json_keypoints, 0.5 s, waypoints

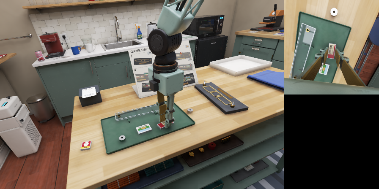R 784 378 33, 0 0 -100, -99 -14 0, 31. Camera 331 615 464, 83 -26 -50, -34 -94 -9
{"arm": {"points": [783.9, 377.6, 153.2, 809.2, 381.2, 33.2, 758.5, 374.2, 33.2]}}

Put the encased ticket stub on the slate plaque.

{"arm": {"points": [784.9, 365.6, 182.7, 805.2, 369.7, 62.7, 764.7, 362.0, 62.7]}}
